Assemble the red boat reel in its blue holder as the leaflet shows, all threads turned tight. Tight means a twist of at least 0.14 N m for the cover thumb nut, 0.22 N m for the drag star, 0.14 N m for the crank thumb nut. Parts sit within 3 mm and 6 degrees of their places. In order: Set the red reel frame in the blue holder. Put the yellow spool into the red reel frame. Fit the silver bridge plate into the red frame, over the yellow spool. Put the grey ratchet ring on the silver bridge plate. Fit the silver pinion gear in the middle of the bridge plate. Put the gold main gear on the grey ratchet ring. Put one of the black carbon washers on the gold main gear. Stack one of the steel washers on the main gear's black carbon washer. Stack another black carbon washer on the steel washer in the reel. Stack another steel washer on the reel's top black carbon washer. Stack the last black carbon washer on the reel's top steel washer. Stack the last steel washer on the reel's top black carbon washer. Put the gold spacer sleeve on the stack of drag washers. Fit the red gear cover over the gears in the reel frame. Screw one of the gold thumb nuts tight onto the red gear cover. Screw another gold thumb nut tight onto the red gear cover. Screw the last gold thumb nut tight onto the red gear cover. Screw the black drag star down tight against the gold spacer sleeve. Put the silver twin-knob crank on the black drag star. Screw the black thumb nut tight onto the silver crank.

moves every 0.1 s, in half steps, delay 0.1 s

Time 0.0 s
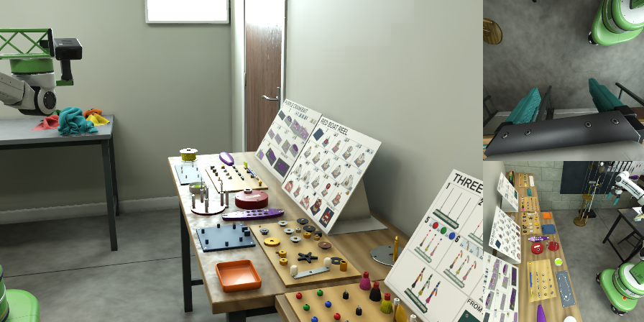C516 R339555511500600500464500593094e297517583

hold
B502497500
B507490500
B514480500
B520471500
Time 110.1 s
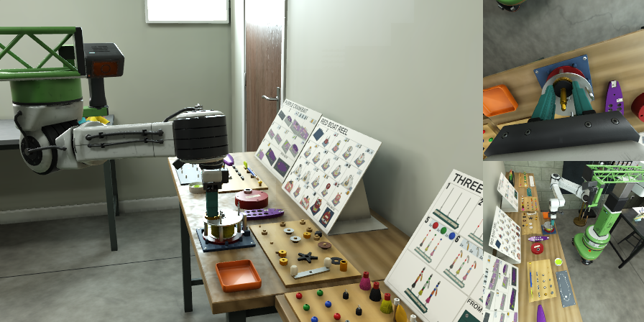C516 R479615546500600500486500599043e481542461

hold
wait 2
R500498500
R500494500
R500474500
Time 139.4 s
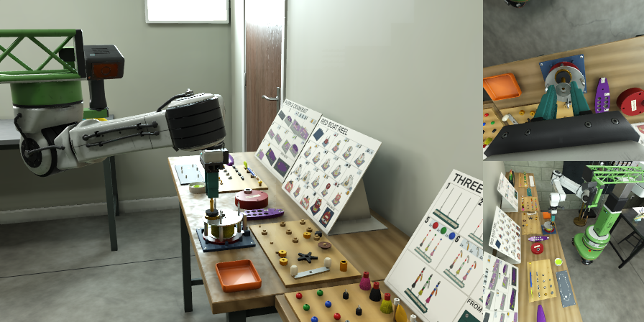C516 R479603546500600500477500597028e479535460

R500510500
R500510500
R500510500
R500512500
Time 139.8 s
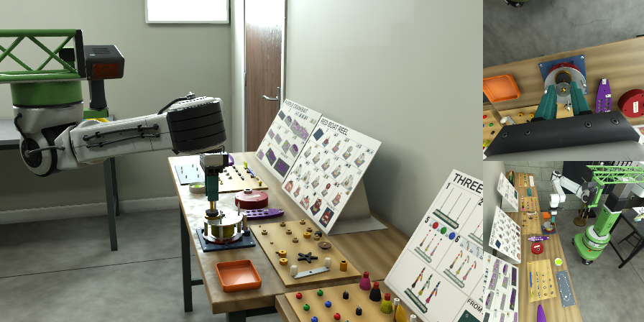C516 R479605546500600500477500597028e480537460

R500510500
R500510500
R500510500
R499510499e500500503
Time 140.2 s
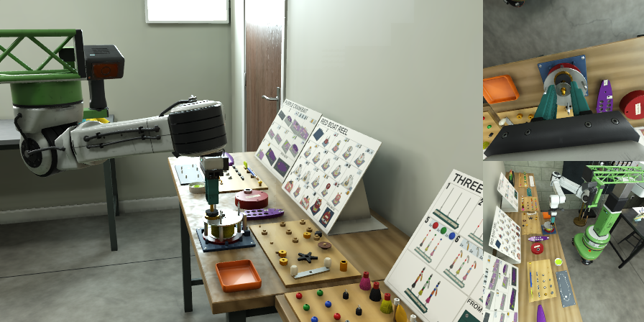C516 R479607546500600500477500597028e480538460

R499510499
R500510500
R500510500
R499510501
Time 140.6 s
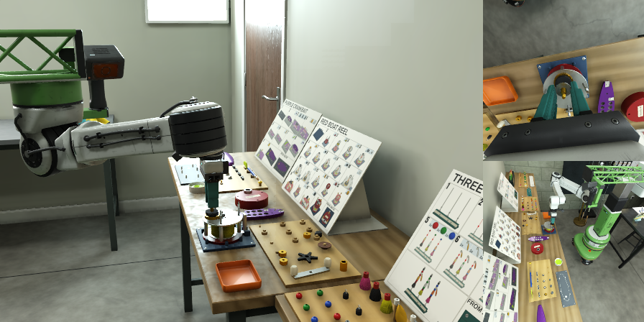C516 R479609546500600500477500597028e480538460

R500512500
R500512500
R500510500
R500508500
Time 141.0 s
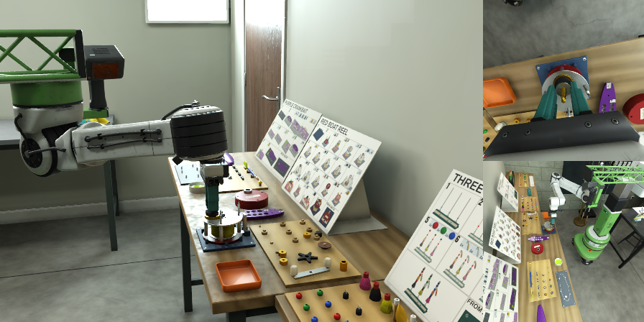C516 R479612546500600500477500597028e481541461

R500510500
R499508499
hold
hold
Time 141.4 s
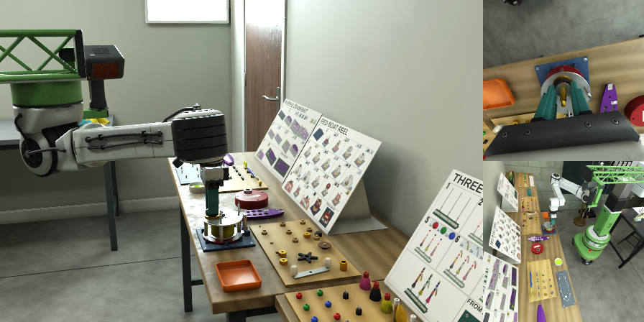C516 R479614546500600500477500597028e481542461

hold
R500500500500500500510
R500500500500500500508
hold
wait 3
